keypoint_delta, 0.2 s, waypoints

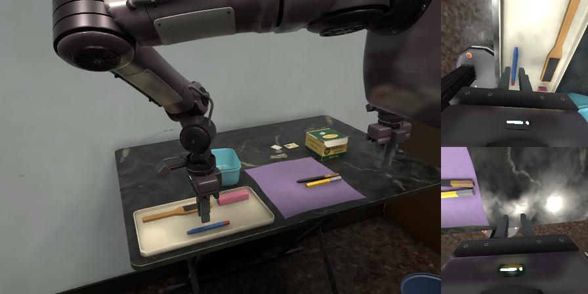R 466 450 840, 1 100 0, 95 -1 31, 26. L -55 468 634, 0 100 0, -34 0 94, 18. Base. Camera 1272, -1 42 91, 100 3 0

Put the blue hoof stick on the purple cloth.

R500500500 L500500500497500509504500491 B500500500
